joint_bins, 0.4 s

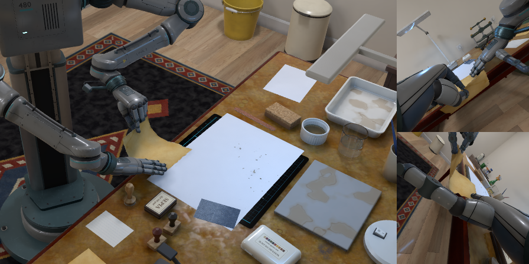R joints 77 3 71 47 -22 -48 -80, 583 140 -25, 16 20 -97, -22 96 16, 93, tips 123 8 34, 26 141 91, 4 150 96, -17 141 93, -39 120 81. L joints 58 70 78 144 -49 113 -102, 420 199 51, 42 7 -90, -82 -40 -41, 0, tips 17 -47 121, 16 -61 122, 7 -34 73, -8 -29 64, -17 -31 56. Torso joints 752. Camera 1628 -213 1104, -68 36 -64, 41 91 7

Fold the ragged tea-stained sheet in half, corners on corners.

128 128 128 128 128 128 128 255 128 128 128 128 128 128 128 128 128 128 128 128 128 128 128 149 149 157 125 242 73 129 2 128 128 128 128 128 128 128 128 128 128 128 128 128 128 128 128
